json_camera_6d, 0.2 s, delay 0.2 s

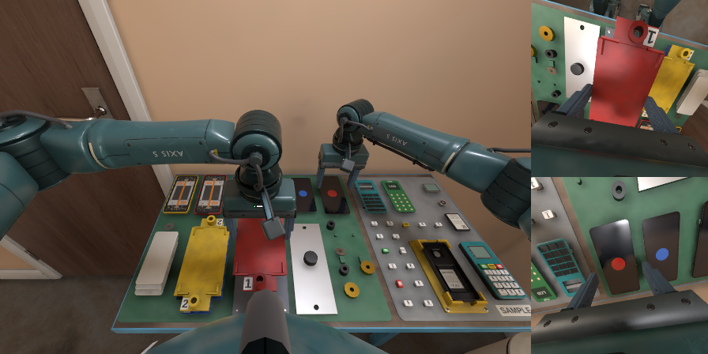R 195 17 647, -1 73 68, -100 -1 -1, 77. L -10 105 436, 0 73 68, -100 0 0, 91. Base. Head 0 43. Camera 503, 0 -73 -68
{"right": {"position": [0.195, 0.017, 0.647], "rotation": [-0.001, 0.684, -0.730, -1.000, -0.009, -0.007], "gripper": 0.077}, "left": {"position": [-0.010, 0.105, 0.436], "rotation": [0.001, 0.684, -0.730, -1.000, 0.002, 0.001], "gripper": 0.091}, "base": [0.000, 0.000, 0.000], "head": [-0.001, 0.751]}

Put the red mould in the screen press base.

{"right": {"position": [0.195, 0.017, 0.647], "rotation": [-0.001, 0.684, -0.730, -1.000, -0.009, -0.008], "gripper": 0.077}, "left": {"position": [-0.010, 0.121, 0.450], "rotation": [0.001, 0.683, -0.730, -1.000, 0.002, 0.001], "gripper": 0.082}, "base": [0.000, 0.000, 0.000], "head": [-0.002, 0.751]}
